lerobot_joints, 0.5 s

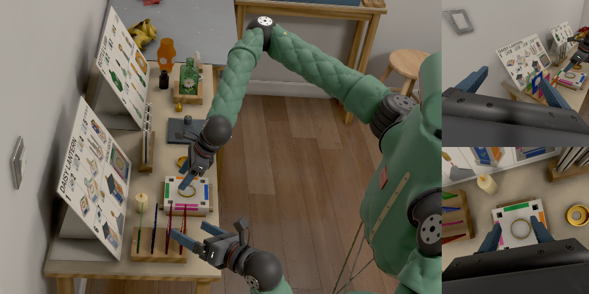R joints 101 49 -103 123 -112 77 80, 722 -163 848, 43 -1 -90, -2 -100 0, 62. L joints 28 29 2 131 -118 67 -29, 716 231 1038, 74 -67 -11, -64 -63 -43, 110. Torso joints 490. Camera 800 1238 2115, -10 -77 -63, -99 6 9
{"right_j1.pos": 101.2, "right_j2.pos": 48.7, "right_j3.pos": -102.9, "right_j4.pos": 123.4, "right_j5.pos": -112.0, "right_j6.pos": 76.7, "right_j7.pos": 79.8, "right_grip.pos": 56, "left_j1.pos": 28.3, "left_j2.pos": 28.7, "left_j3.pos": 1.6, "left_j4.pos": 130.9, "left_j5.pos": -117.8, "left_j6.pos": 66.9, "left_j7.pos": -28.7, "left_grip.pos": 100, "t1.pos": 490.4}

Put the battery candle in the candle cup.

{"right_j1.pos": 99.5, "right_j2.pos": 43.4, "right_j3.pos": -104.6, "right_j4.pos": 120.4, "right_j5.pos": -135.5, "right_j6.pos": 74.0, "right_j7.pos": 88.9, "right_grip.pos": 53, "left_j1.pos": 28.3, "left_j2.pos": 28.7, "left_j3.pos": 1.6, "left_j4.pos": 130.9, "left_j5.pos": -117.8, "left_j6.pos": 67.0, "left_j7.pos": -28.7, "left_grip.pos": 100, "t1.pos": 490.1}
